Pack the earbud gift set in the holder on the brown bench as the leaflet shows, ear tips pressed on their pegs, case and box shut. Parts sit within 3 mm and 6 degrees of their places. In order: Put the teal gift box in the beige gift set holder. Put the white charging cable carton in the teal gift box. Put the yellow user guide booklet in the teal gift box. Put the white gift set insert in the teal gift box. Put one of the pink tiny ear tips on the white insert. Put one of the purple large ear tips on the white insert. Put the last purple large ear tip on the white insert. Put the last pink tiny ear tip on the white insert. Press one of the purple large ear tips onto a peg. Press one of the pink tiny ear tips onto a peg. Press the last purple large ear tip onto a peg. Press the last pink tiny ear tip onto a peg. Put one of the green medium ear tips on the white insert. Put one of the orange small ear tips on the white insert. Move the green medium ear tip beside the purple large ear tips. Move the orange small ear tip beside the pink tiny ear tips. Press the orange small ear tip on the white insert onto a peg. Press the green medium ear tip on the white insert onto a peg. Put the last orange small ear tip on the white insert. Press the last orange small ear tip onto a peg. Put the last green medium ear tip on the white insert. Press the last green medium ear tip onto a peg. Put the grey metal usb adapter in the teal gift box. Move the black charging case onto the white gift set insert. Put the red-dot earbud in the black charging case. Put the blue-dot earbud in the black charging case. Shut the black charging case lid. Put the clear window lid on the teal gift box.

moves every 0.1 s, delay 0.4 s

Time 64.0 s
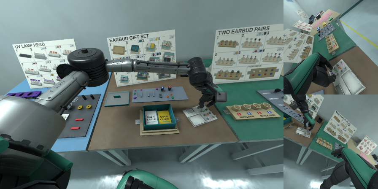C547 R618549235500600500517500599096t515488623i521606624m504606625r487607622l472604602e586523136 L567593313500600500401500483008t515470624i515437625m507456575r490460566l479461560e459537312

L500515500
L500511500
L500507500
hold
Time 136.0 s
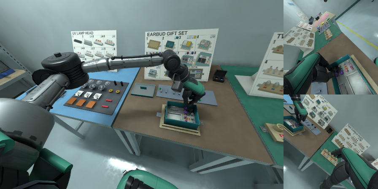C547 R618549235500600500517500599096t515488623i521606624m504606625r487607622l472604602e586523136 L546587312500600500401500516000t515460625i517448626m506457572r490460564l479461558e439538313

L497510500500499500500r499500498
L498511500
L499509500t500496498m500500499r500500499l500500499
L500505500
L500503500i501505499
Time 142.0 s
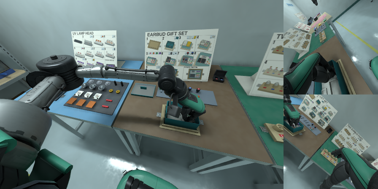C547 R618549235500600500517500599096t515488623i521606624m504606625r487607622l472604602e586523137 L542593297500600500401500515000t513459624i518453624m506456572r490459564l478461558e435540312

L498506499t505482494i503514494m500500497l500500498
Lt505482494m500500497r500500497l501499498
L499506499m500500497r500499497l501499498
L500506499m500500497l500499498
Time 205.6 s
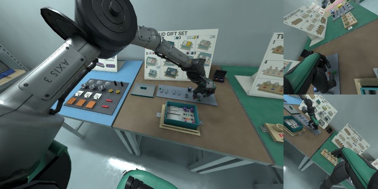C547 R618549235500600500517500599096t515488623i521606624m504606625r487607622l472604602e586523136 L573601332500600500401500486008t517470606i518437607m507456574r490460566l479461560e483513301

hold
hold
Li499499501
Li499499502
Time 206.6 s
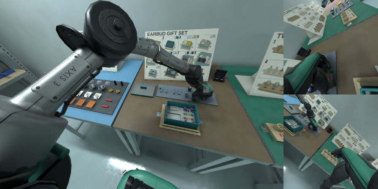C547 R618549235500600500517500599096t515488623i521606624m504606625r487607622l472604602e586522136 L573606332500600500401500486008t517470606i518437607m507456574r490460566l479461560e482516302

Li500501500
Lt500502499i500501499m500500499r500500499l500500499
Lm500500498r500500498l500500498
Lt500499499i500503499m500500497r500500497
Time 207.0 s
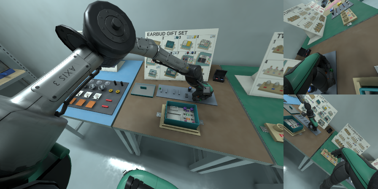C547 R618549235500600500517500599096t515488623i521606624m504606625r487607622l472604602e586522136 L573606332500600500401500486001t517465606i518441608m507456574r490460566l479461560e482517302

Ll500499498
Lr500499498
hold
Lm500500499
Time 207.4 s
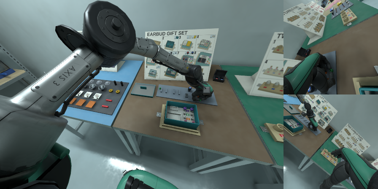C547 R618549235500600500517500599096t515488623i521606624m504606625r487607622l472604602e586522136 L572606332500600500401500486002t517466606i518442608m507456573r490460565l479461559e482517302

L500499500
L500495500
L500488500e495495501
L500477500e492490501
L498469500e489484500
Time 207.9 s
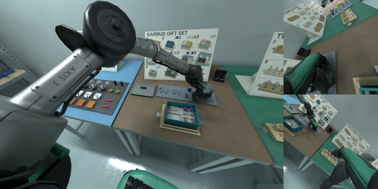C547 R618549235500600500517500599096t515488623i521606624m504606625r487607622l472604602e586522136 L573606332500600500401500486001t517466606i518443608m507456571r490459563l478460557e482517302

L494461496500500499500
L486462489500501498500
L473471479501501495500
L460487469501502493500
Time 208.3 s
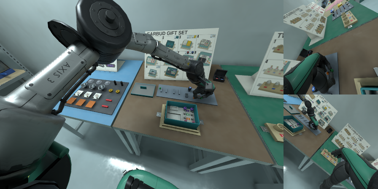C547 R618549235500600500517500599096t515488623i521606624m504606625r487607622l472604602e586523136 L572599332500600500401500486001t517466606i518443608m507456570r490459563l478460557e480514302

L453497463500502493500
L453500463500502493500
L458502467500502493500
L466504472500502494500
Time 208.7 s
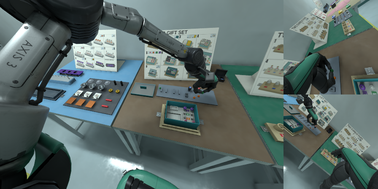C547 R618549235500600500517500599096t515488623i521606624m504606625r487607622l472604602e585522136 L565586326505600501401505487001t517466606i518443608m507456570r490459562l478460557e471501301

L479510483
L490514493
L497511498
L500504499500500500500
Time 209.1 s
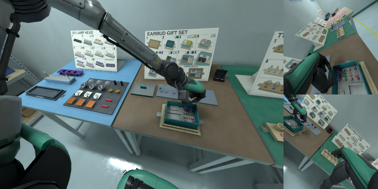C547 R618549235500600500517500599096t515488623i521606624m504606625r487607622l472604602e586522136 L548586312516599502402516490001t517466606i518443608m507456570r490459562l478460557e454491298

L500500500
hold
hold
hold
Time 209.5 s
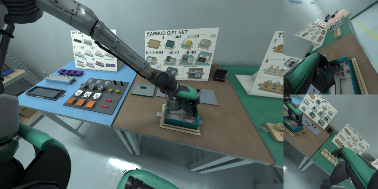C547 R618549235500600500516500599096t515488623i521606624m504606625r487607622l472604602e585522136 L544590308517598502402517490001t517466606i518443608m507456570r490459562l478460557e450491299

hold
L501504498
L501508497500499500500
L500511497
L500511499
L500510500
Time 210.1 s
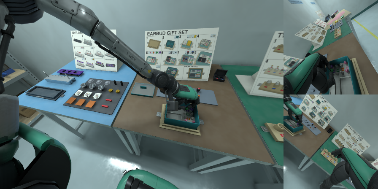C547 R618549235500600500517500599096t515488623i521606624m504606625r487607622l472604602e586522136 L544590309517598502402517490001t517466606i518443608m507456570r490459562l478460557e450491299

L501506501
L501504501e499506504
L501503501
L501502501
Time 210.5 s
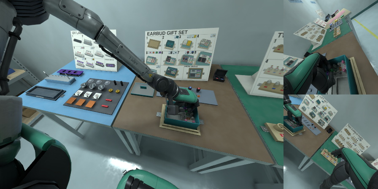C547 R618549235500600500517500599096t515488623i521606624m504606625r487607622l472604602e585522136 L544594308517598502402517489001t517466606i518443608m507456570r490459562l478460557e453492300

L501501501
hold
hold
hold
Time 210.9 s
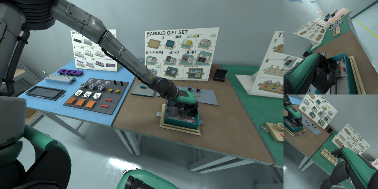C547 R618549235500600500516500599096t515488623i521606624m504606625r487607622l472604602e586522136 L544596308517598502402517489001t517466606i518443608m507456570r490459562l478460557e454494301

Lt501500500i500501500
Lt499500500i500501500
Lt500501500i500499500
Lt500502500i500498500
Lt500503501i500497500
Lt500502500
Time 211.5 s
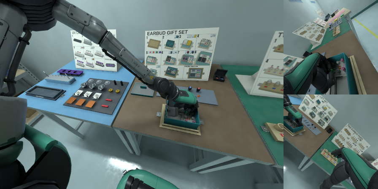C547 R618548235500600500517500599096t515488623i521606624m504606625r487607622l472604602e586522136 L544597308517598502402517489001t517466606i518443608m507456570r490459562l478460557e454494301

Li499498500m500500501r500500501l500500501
Lt500499500m500500502r500500502
Li500499500l500500501
Lm500500502r500500502l500500501
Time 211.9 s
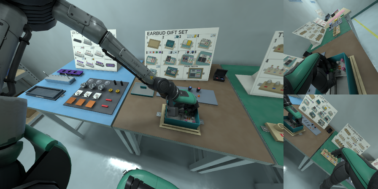C547 R618548235500600500517500599096t515488623i521606624m504606625r487607622l472604602e586522136 L544597308517598502402517489004t517468606i518441608m507456570r490459562l478460557e454495301

Lm499500502
L499496499r500501501
L499491499m500500501l501501501
L499481500
L500471500
L502469502500497501500t501501500i500499499
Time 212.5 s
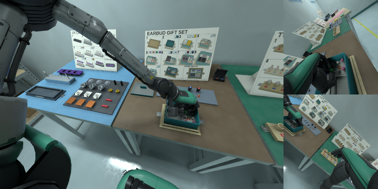C547 R618548235500600500517500599096t515488623i521606624m504606625r487607622l472604602e586522136 L544596308517598502402517489005t517468606i518439608m506456573r490459565l478460558e454494301

L505475506500491502500
L508484510499487502500
L510493510499487502500e521485483
L509499510500488502500e519492489
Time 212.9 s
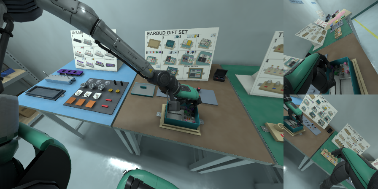C547 R618548235500600500517500599096t515488623i521606624m504606625r487607622l472604602e586522136 L545586308517598502402517488005t517468606i518439608m506456574r490460566l479461559e451488296

L508500510500487502500e519494490
L509500512499484502500e522495488
L511500513499481503500e526496486
L513500514499480503500e527498486
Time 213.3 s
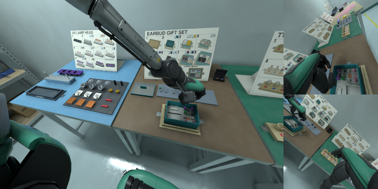C547 R618549235500600500517500599096t515488623i521606624m504606625r487607622l472604602e585522136 L548583312514599504405515471006t518469606i518438607m506456574r490460566l479461559e459482290

L513499514499480502500e526500487
L513500515499480502500e524503490
L513500515499480502500e518507498
L513500514498480502500e510513510
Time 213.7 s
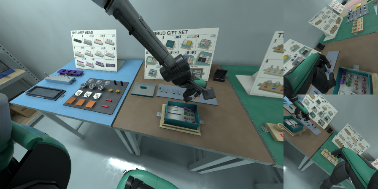C547 R618549235500600500516500599096t515488623i521606624m504606625r487607622l472604602e586522136 L551583317510599505413511451006t518469606i518438607m506456574r490460566l479461559e466480286

L512499515498480502500e504518518
L512499515498481502500e503521520
L512500515498481502500e505524520
L513499515498481502500e508526518
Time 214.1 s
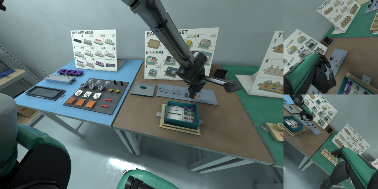C547 R618549235500600500517500599096t515488623i521606624m504606625r487607622l472604602e585522136 L556583323506600506430508429006t518469606i518438607m506456574r490460566l479461559e475481282

L513502515498481501500e511528516
L512507514498481501500e513528512
L509516512498484501500e514530511
L506526507499490500500e511532512
